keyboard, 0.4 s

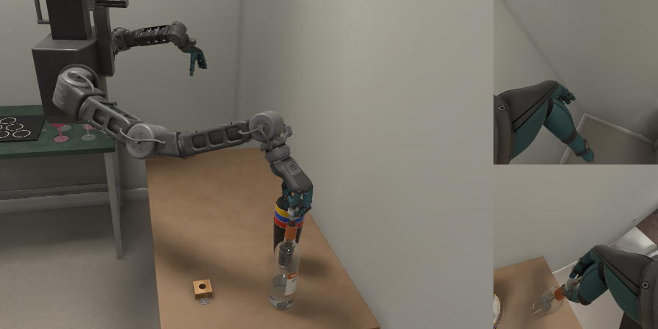R 158 621 873, 0 100 1, 70 0 -71, 21, tips 15 26 125, 24 63 126, 6 62 125, -10 43 56. L -196 621 1969, 14 99 -3, -44 4 -90, 96, tips 15 12 123, 21 -106 124, 4 -106 125, -13 -107 122. Base. Camera 956, 3 50 87, 100 -6 0

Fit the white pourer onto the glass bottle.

R> f2 s1 x15 thumb 0 -4 2 index 1 2 1 middle 1 1 1
